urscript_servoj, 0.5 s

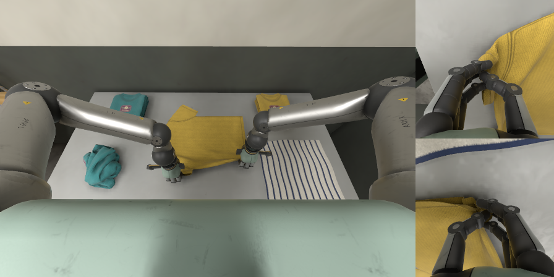R joints 82 36 -123 110 -56 -19 -18, 398 -184 828, 0 0 -100, -100 3 0, 0, tips 0 1 140, 23 -5 142, 0 15 149, -23 -4 142. L joints 78 33 -120 122 -63 -27 -6, 326 149 847, 0 0 -100, 100 -1 0, 0, tips 0 -1 140, 23 4 141, 0 -15 148, -23 3 142. Torso joints 840. Base. Head 0 60. Camera 122 0 1549, 49 0 -87, 0 -100 0
servoj([1.4297, 0.6232, -2.1503, 1.9265, -0.9764, -0.3295, -0.3074]) # right
rq_move(255) # right
set_thumb([0.000, 0.001, 0.140]) # right
set_index([0.023, -0.005, 0.142]) # right
set_middle([0.000, 0.015, 0.149]) # right
set_ring([-0.023, -0.004, 0.142]) # right
servoj([1.3684, 0.5777, -2.0917, 2.1327, -1.1058, -0.4735, -0.0965]) # left
rq_move(255) # left
set_thumb([0.000, -0.001, 0.140]) # left
set_index([0.023, 0.004, 0.141]) # left
set_middle([0.000, -0.015, 0.148]) # left
set_ring([-0.023, 0.003, 0.142]) # left
set_torso([0.840])
set_base([0.000, 0.000, 0.0000])
set_head([0.0008, 1.0499])

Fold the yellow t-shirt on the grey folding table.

servoj([1.4384, 0.6247, -2.1452, 1.9288, -0.9849, -0.3210, -0.3046]) # right
set_thumb([0.000, 0.014, 0.132]) # right
set_index([0.023, -0.004, 0.141]) # right
set_middle([0.000, -0.006, 0.141]) # right
set_ring([-0.023, -0.005, 0.141]) # right
servoj([1.4191, 0.5885, -2.0609, 2.1633, -1.1502, -0.4206, -0.0678]) # left
set_thumb([0.000, -0.013, 0.132]) # left
set_middle([0.000, 0.005, 0.141]) # left
set_ring([-0.023, 0.004, 0.141]) # left
set_head([0.0017, 1.0473])
